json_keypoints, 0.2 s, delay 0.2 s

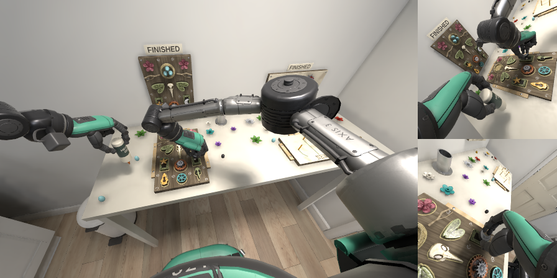R 458 -41 58, -1 0 -100, -5 -100 0, 18, tips 15 30 124, 23 64 126, 7 64 125, -10 41 61, -21 40 55. L 458 198 161, 9 -7 -99, -75 65 -11, 28, tips 15 -25 124, 24 -68 125, 6 -68 125, -10 -43 55, -22 -42 51. Base. Head -12 42. Camera 112 -18 498, 68 -15 -72, -21 -98 1
{"right": {"points": [459.3, -40.5, 178.0, 459.0, -21.5, 58.0, 457.1, -59.7, 58.0], "thumb": [15.2, 30.5, 124.2], "index": [23.5, 63.5, 125.7], "middle": [6.7, 63.9, 125.5], "ring": [-9.6, 40.9, 60.6], "little": [-21.1, 40.1, 55.0]}, "left": {"points": [447.4, 207.1, 280.6, 439.6, 213.6, 158.7, 475.6, 182.8, 164.0], "thumb": [15.0, -25.3, 124.2], "index": [23.8, -67.6, 125.2], "middle": [6.0, -68.3, 124.8], "ring": [-9.9, -43.0, 55.5], "little": [-21.7, -41.7, 51.0]}, "base": [0.0, 0.0, 0.000], "head": [-0.210, 0.736]}

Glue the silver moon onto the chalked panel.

{"right": {"points": [457.8, -40.1, 175.1, 456.4, -28.4, 55.1, 456.6, -51.7, 55.1], "thumb": [15.2, 34.5, 123.2], "index": [23.0, 61.1, 124.8], "middle": [6.4, 61.1, 124.6], "ring": [-9.8, 40.6, 60.7], "little": [-20.8, 40.1, 55.1]}, "left": {"points": [447.1, 207.2, 281.0, 445.0, 209.1, 159.9, 469.8, 187.8, 163.6], "thumb": [15.9, -34.4, 122.1], "index": [22.3, -62.9, 124.3], "middle": [6.0, -64.4, 123.5], "ring": [-10.0, -43.2, 55.1], "little": [-21.1, -40.8, 51.8]}, "base": [-0.1, 0.1, 0.000], "head": [-0.210, 0.734]}
